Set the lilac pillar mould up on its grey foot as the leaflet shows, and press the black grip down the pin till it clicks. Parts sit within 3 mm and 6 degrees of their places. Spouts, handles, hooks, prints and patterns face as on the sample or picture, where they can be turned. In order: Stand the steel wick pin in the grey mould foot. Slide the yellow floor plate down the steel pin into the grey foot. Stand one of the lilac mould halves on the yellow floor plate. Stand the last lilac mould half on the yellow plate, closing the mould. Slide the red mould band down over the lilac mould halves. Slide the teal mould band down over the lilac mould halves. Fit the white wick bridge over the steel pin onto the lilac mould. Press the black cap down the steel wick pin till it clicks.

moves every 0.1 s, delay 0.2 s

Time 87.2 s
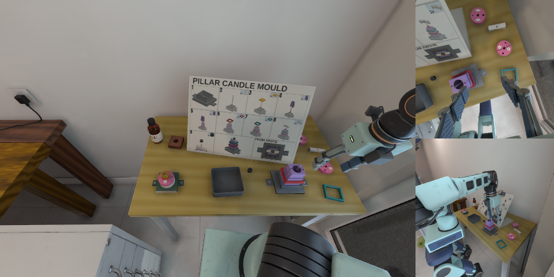C550 R597616316500599514600502490078e613556220

R528539493495505499500e506512503
R519540495495505500500e508515507
R511537497496505500500e507513508
R505528498497503499500e505508507
R502517499498502499500
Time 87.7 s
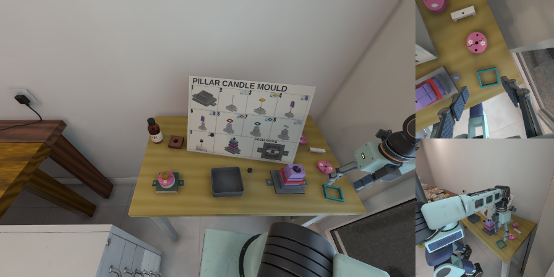C550 R614635311499600503598502480078e616564221

R500508500
hold
hold
hold
R500503500
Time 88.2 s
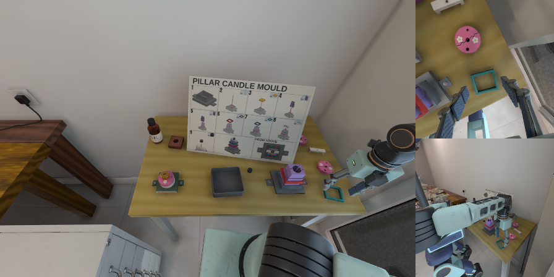C550 R616644310499600500597500476078e618566223

R500507500
R500511501
R500513501
R500512500
R500509499e502509500
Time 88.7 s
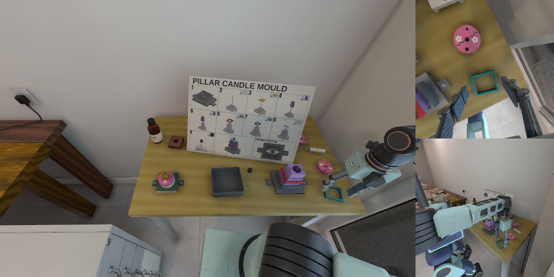C550 R616646310500600500597500476078e618567223

Re501506499
R500501500
hold
R501500500500500500475
hold
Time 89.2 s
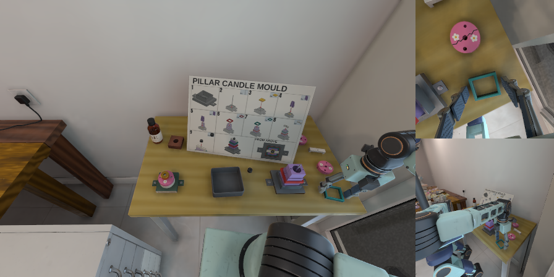C550 R616650310500600500597500476078e619570223

R500500500
hold
hold
hold
R500500500500500500492
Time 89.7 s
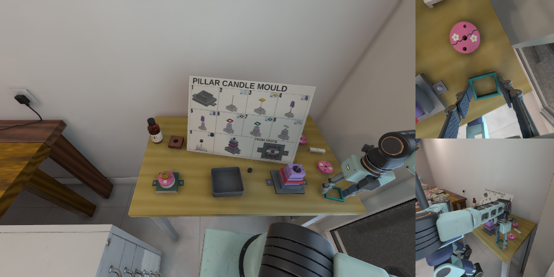C550 R616650310500600500597500476060e619570223

hold
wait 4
R500495500
R499488500
R498477500500498500500
R496467501500496500500e496486500
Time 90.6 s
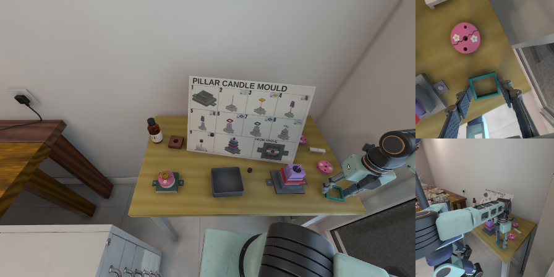C550 R616649310500600500597500476060e619569223

R490460503500495500500e496484503
R483458505500495501500e495481506
R476460507499494501500e496479509
R471462509499494500500e497480513
R465468510500494500500
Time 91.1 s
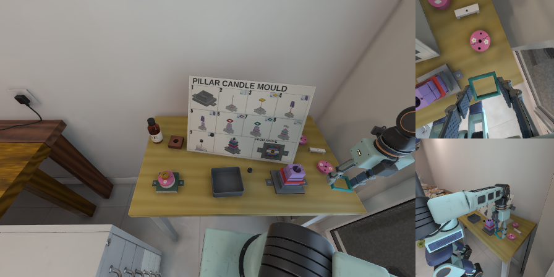C550 R612631312500600500599500483060e616560224

R461474511500495501500
R459479512500495501500
R457484513500494501500e499486524
R459491512500495501500e500490524
R466498510500496501500e500492521
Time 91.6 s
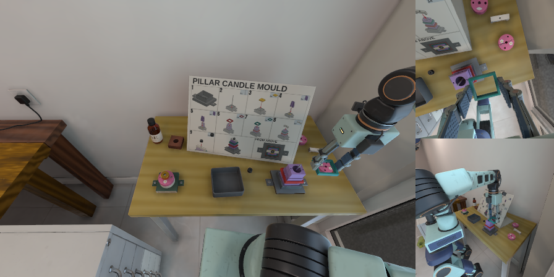C550 R592615317500600500600500494060e614549232

R477503506500497501500e500496514
R487505503e501500508
R495504501
hold
hold
